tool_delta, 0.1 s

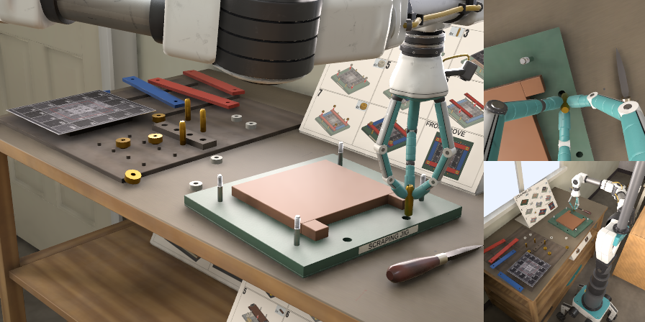R 245 440 1032, 0 100 0, -15 0 -99, 7, tips 0 -9 199, 9 5 199, -9 6 199. Base. Camera 508, 0 36 93, 100 0 0

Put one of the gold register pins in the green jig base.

R499497502500500500493t500509497i486492495m514492494 B500500500
